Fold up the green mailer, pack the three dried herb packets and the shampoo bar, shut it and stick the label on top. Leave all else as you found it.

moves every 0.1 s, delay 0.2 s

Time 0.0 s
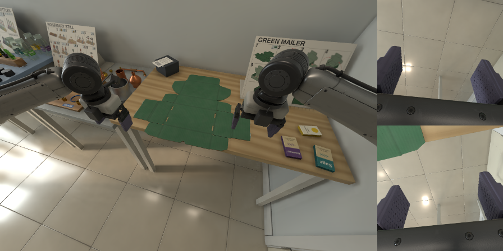C552 R547587313500600500595500470094e603554255 L437594324500600500595500470094e367561284 E517551

hold
R500499500 L500499500
R500495500e500495500 L500495500e500495500
R500490500e500490500 L500490500e500490500
R500485500e500485500 L500485500e500485500
R500482500e500482500 L500481500e500482500
R500477500e500478500 L500477500e500479500
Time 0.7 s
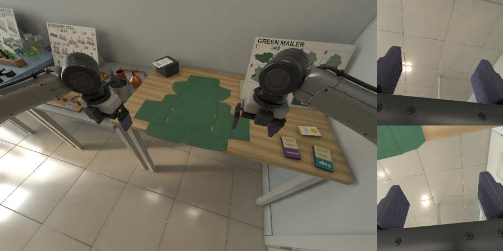C552 R547587313500600500595500470094e603553255 L437594324500600500595500470094e367560284 E517551

R500473500e499476500 L500473500e501476500
R500476500e499478500 L500477500e500478500
R500480500e500481500 L500480501e500481500
R500481500e500481500 L500481500e500481500
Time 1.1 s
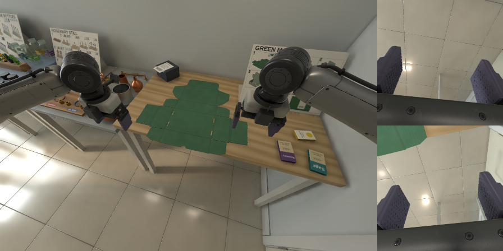C552 R547585313500600500595500470094e603552254 L437592324500600500595500470094e368560284 E517551

R500481500e500480500 L500481500e500481500
R500482500e500481500 L500482500e500481500
R500482500e500481500 L500482500e500481500
R500481500e500481500 L500481500e500481500
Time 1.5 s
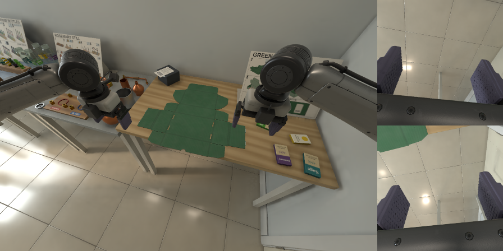C552 R547586313500600500595500470094e603552254 L437592325500600500595500470094e368560284 E517551

R500481500e500481500 L500481500e500481500
R500481500e500481500 L500481500e500481500
R500481500e500481500 L500481500e500481500
R500481500e500481500 L500481500e500481500
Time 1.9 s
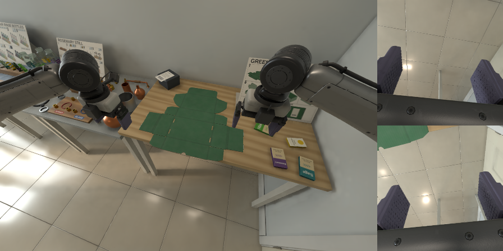C552 R547585313500600500595500470094e603553254 L437592325500600500595500470094e368561284 E517551

R500481500e500481500 L500481500e500481500
R500481500e500481500 L500481500e500481500
R500481500e500481500 L500482500e500481500
R500482500e500482500 L500482500e500482500
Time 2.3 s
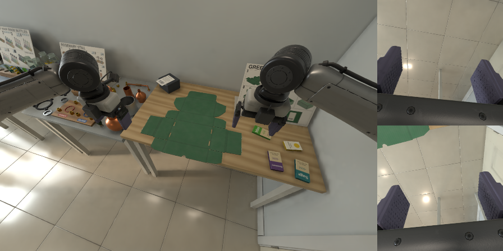C552 R547585313500600500595500470094e603553254 L437592324500600500595500470094e368561284 E517551

R500482500e500483500 L500482500e500482500
R500483500e500483500 L500483500e500483500
R500482500e500482500 L500482500e500483500
R500482500e500482500 L500482500e500482500
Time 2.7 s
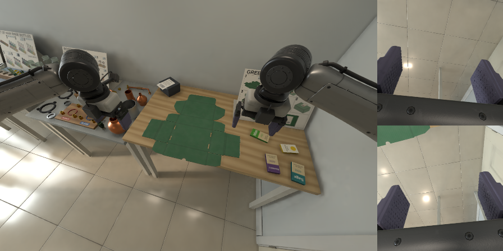C552 R547585313500600500595500470094e603552254 L437592324500600500595500470094e368560284 E517551

R500482500e500482500 L500482500e500481500
R500483500e500482500 L500483500e500482500
R500482500e500482500 L500482500e500482500
R500482500e500482500 L500482500e500482500
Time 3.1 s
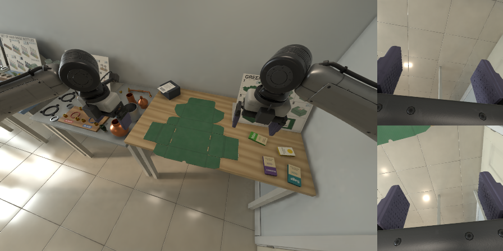C552 R547585313500600500595500470094e603553254 L437592325500600500595500470094e368561284 E517551

R500484500e500483500 L500484500e500483500
R500488500e501485500 L500487500e499485500
R500492500e501489500 L500492500e499488500
hold
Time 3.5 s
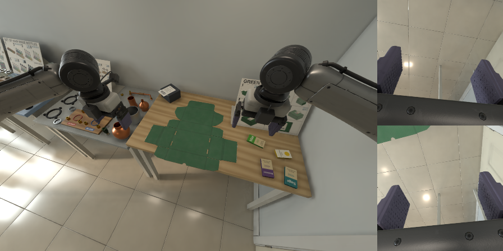C552 R547586313500600500595500470094e603553254 L437593324500600500595500470094e368560284 E517551

hold
hold
L500498500
hold
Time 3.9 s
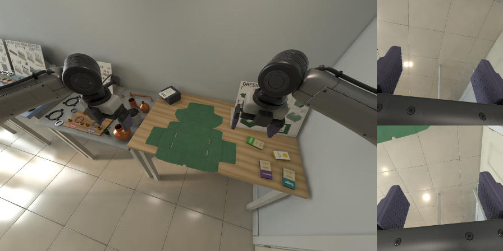C552 R547588313500600500595500470094e603554255 L437595324500600500595500470094e367561284 E517551

R500499500 B501500501
B506500508
B515500520
B526500535
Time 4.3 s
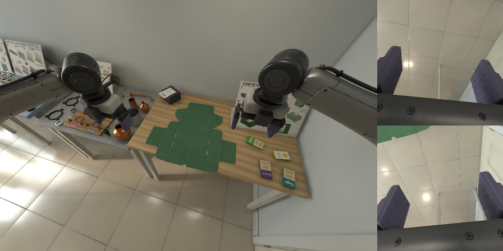C552 R547587313500600500595500470094e603554255 L437594324500600500595500470094e367561284 E517551

B537499547
B546497558
B553495567
B557492573
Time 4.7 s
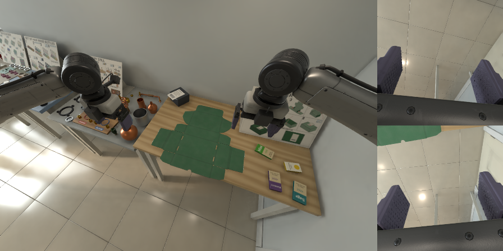C552 R547587313500600500595500470094e603554255 L437594324500600500595500470094e367561284 E517551

B559489576
B559485577
B556482575
B551481570
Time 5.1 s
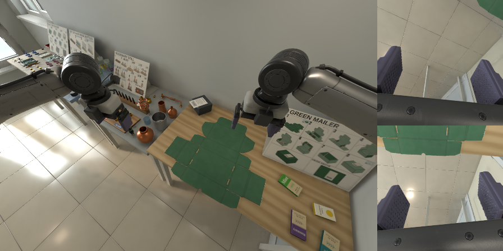C552 R547587313500600500595500470094e603554260 L437594324500600500595500470094e367561283 E517551

B545481564
B537481554
B529483543
B520488530
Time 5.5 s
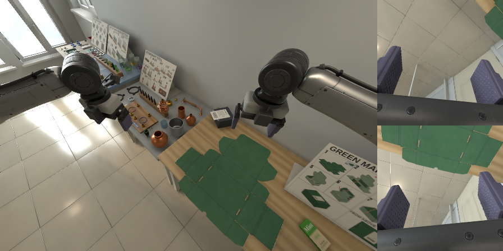C551 R547587313500600500595500470094e603554254 L437594325500600500595500470094e367561284 E517551

B510494517
hold
hold
hold
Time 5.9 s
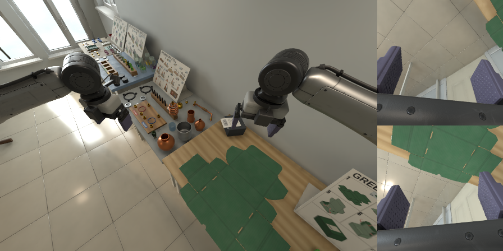C551 R547587313500600500595500470094e603554254 L437594325500600500595500470094e367561284 E517551

hold
hold
hold
E492503
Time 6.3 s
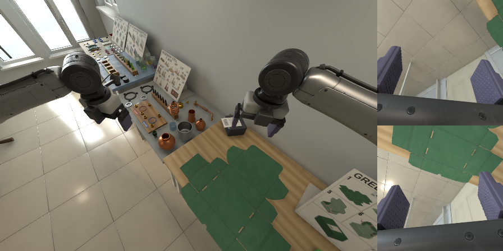C552 R547587313500600500595500470094e603554255 L437594324500600500595500470094e367561284 E517551

E469511
E436523
E402535
E378544
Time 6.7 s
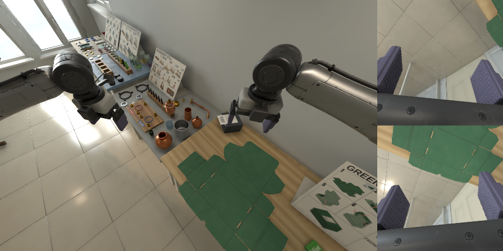C553 R542587316500600500597500476094e601554261 L431594321500600500597500476094e364561276 E513553

E370548
E378545
E402536
E438523
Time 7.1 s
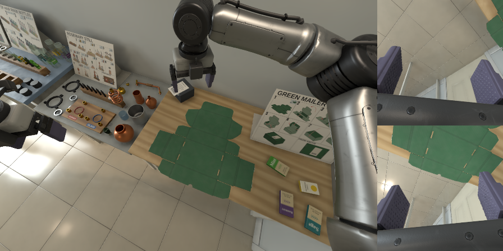C563 R496583328500600500597500525094e574550309 L396590280500600500597500525094e359557209 E485563

hold
hold
hold
hold
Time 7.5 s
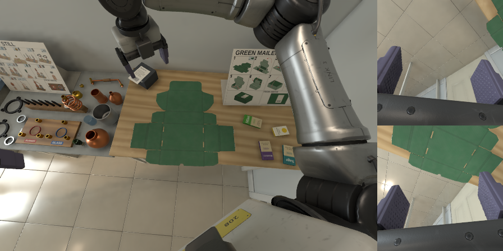C569 R470582326500600500586500550094e550549328 L387588252500600500586500551094e370556173 E469569

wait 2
R511513500500502500460 L508512511500502500460
R523527499500504500460 L516524523500504500460
R534538500500506500460 L524535533500506500460
R538541499500507500500 L526538537500507500460
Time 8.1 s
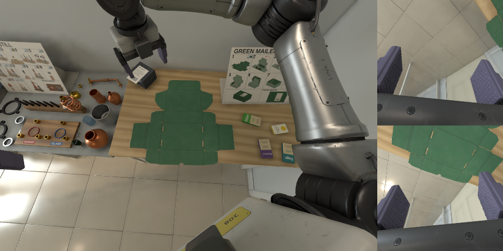C569 R470583325500600500586500550094e551549329 L388590253500600500586500551094e371556174 E469569

R539544499500508500460 L527540539500508500460
R539544499500508500460e540520501 L528540539500508500460e505510546
R539545499499508500460 L528541539501508500460e508510546
R539544499499507500460 L527540540501507500460
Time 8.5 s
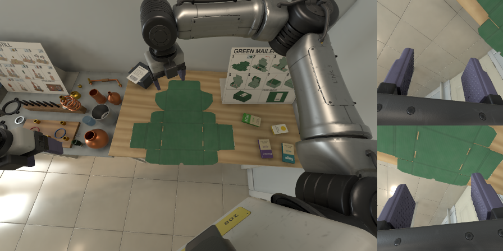C569 R485600325500600500591500541072e567559331 L398605268500600500591500542061e371560191 E469569

R539545498500507500460 L527541540500507500460
R539544499500507500460 L527541539500508500466
R539544499500508499464 L527541539501508500500
R540544499500508500500 L527540539501507500500
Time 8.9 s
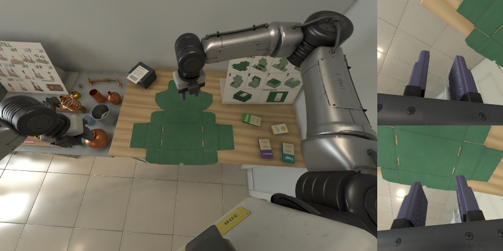C569 R504622324499600500595500530032e587571329 L412625286500600499595500530020e378568216 E469569

R540544499500507500500e534514487 L527540540501507500500
R539544499500507500500 L527541540501508500500
R539544499500507500500 L527541540500508500500e534522541
R539545498500508500500 L527540539500507500500
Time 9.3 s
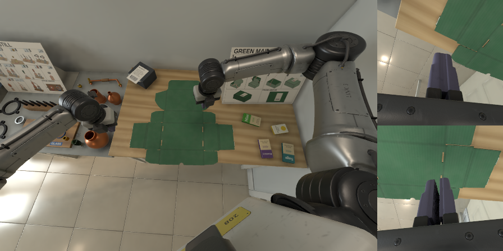C569 R519638323500600500598500520000e599576325 L422640301500600500598500521000e385576230 E469569

R538545499500508500500 L527541540501507500500
R536546501500508500500 L525543538501508500500
R527549505500507500500 L519547533501508501500
R517552509500507500500e498515498 L512551527501507501500
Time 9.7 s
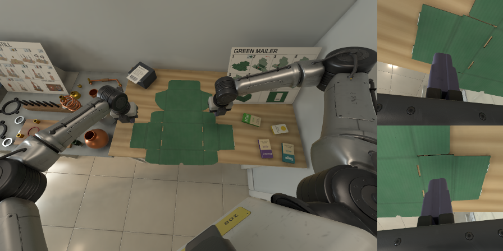C569 R535657323500600500600500509000e611582318 L434657317501600499600499510000e402586246 E469569

R506545509500506500500 L504545519501506501500
R501532508500505500500 L500533512501505500500
R499516505 L498518506
R500505502
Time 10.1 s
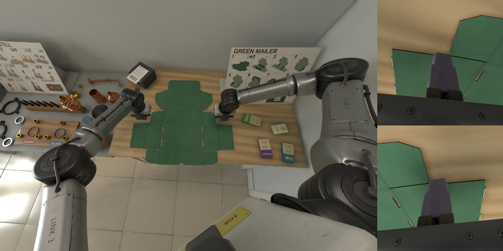C569 R543678326500600500600500499000e612589316 L440678328500600500600500499000e421600256 E469569

hold
hold
hold
hold
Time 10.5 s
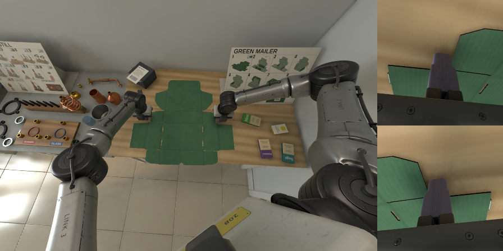C569 R543683327500600500600500497000e610591316 L440682330500600500600500497000e425603256 E469569

R498506500 L502507501
R496512500 L503514501
R495511499 L505513500
R495506499 L504507499
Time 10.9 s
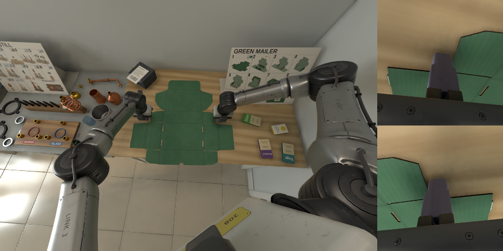C569 R543684327500600500600500497000e610591317 L440684330500600500600500497000e426604256 E469569

R494503500 L505502500
R494501501 L505501500
L505500500
R497499501 L503499500
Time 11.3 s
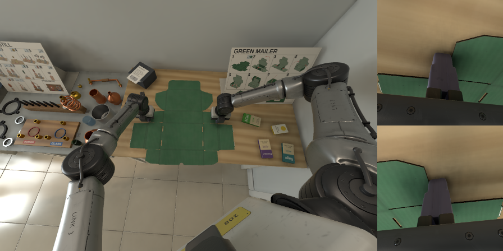C569 R541686327500600500600500497000e607594317 L442687330500600500600500497000e429606257 E469569

R498496501 L503496500
R498493500 L503493500
R497489500 L504489500
R496486500 L505486500e492488502
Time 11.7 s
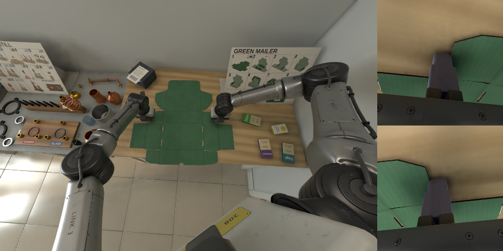C569 R540685327501600500600499497000e607593318 L442685330500600500600500497000e428605257 E469569

R493484500 L507484500
R491483501 L509483500
R489482500 L511483500
R487483500e495492505 L514484500
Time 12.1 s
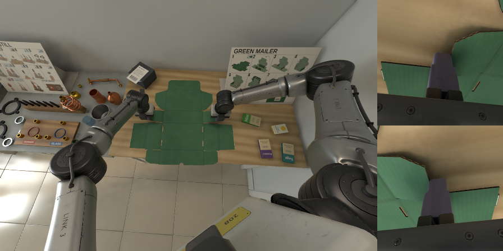C569 R539680327501600500600499497000e608591318 L444680330499600500600501497000e425602257 E469569

R484485500 L516485500
R482486500 L519487499
R480488500 L521489499
R478491500 L522491499
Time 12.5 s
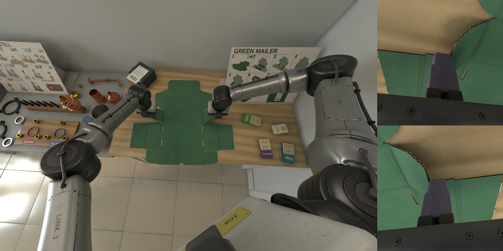C569 R534672327501600499600499497000e606588319 L448673330500600500600500497000e423597258 E469569

R477494500 L524495499
R477496500 L526498499
R477499500500500501500 L526501499500500499500
R477502500500500503500 L525505499500500498500
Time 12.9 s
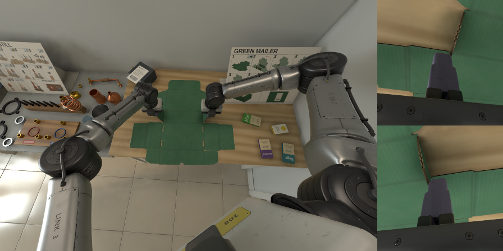C569 R525669327500600500600500497000e600588322 L457668330500600500600500497000e425595259 E469569

R478506501500500505500 L524509499500500496500
R479510500501500506500 L522513499500500494500e512509502
R482514500501500506500 L517517499500500494500
R485517500500500506500 L513520499500500495500
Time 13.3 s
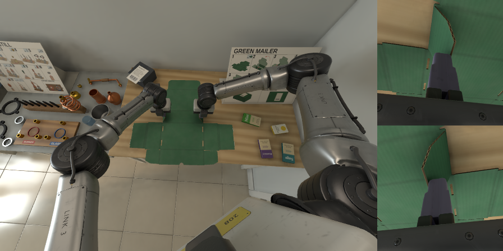C569 R515670328495600500600505497000e593591324 L468670329505600500600495497000e429597261 E469569

R488518500500500506500 L509521498499500495500
R491517499500500505500 L508519499500500495500
R493515500500500505500 L506516500500500495500
R496511500 L504512500
